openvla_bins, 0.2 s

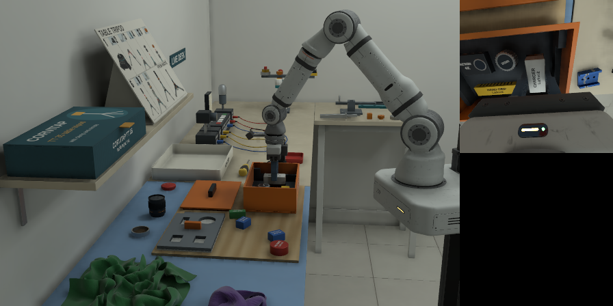R 158 79 2022, 3 96 29, 15 -29 94, 35. Base. Camera 743, -2 -96 -29

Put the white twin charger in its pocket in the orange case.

128 132 129 128 128 128 0 128 128 128
